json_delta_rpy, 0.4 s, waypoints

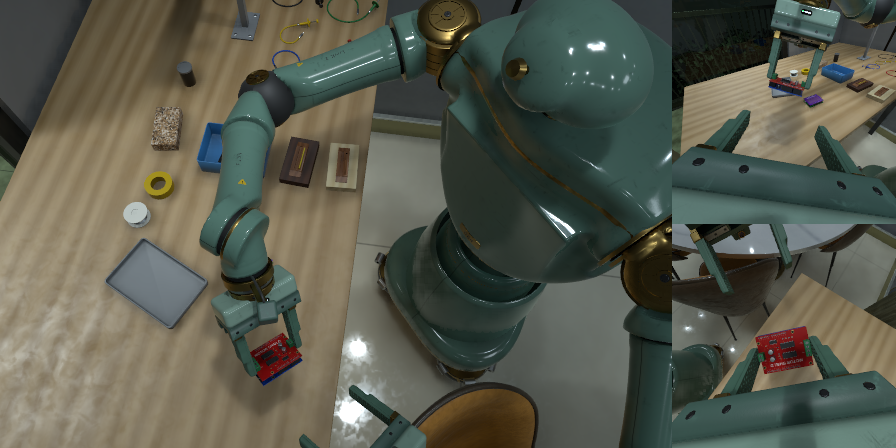R 600 22 208, 16 58 -79, 97 4 23, 68. L 574 148 205, 29 -89 -35, -94 -20 -28, 91. Camera 606 191 984, -23 -34 -91, -84 54 1

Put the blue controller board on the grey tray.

{"right": {"position": {"x": 37.0, "y": -87.9, "z": -39.5}, "rotation": {"roll": -6.7, "pitch": 9.1, "yaw": -20.3}, "grip": 0.53}, "left": {"position": {"x": -9.7, "y": 32.6, "z": 10.7}, "rotation": {"roll": 0.2, "pitch": 0.1, "yaw": 0.0}}}
